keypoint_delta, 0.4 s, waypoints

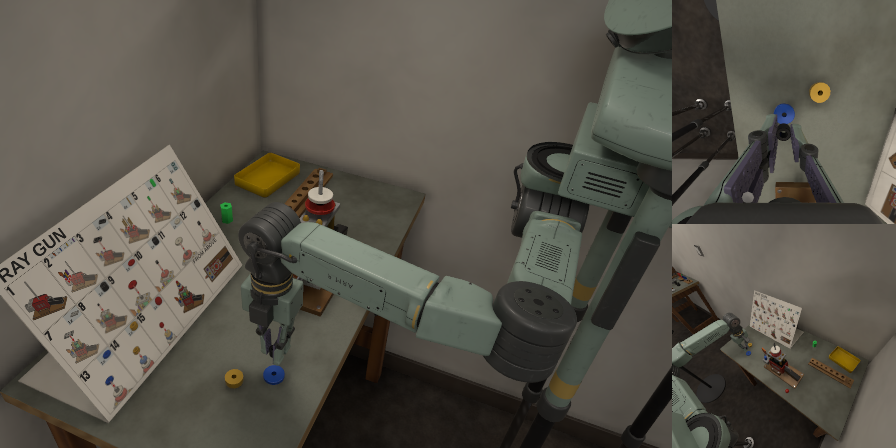R -64 721 594, 1 100 0, -93 1 38, 16. Base. Camera 1571, 4 61 79, 100 -6 0

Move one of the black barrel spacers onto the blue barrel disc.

R499546498496501501504501497 B500500500
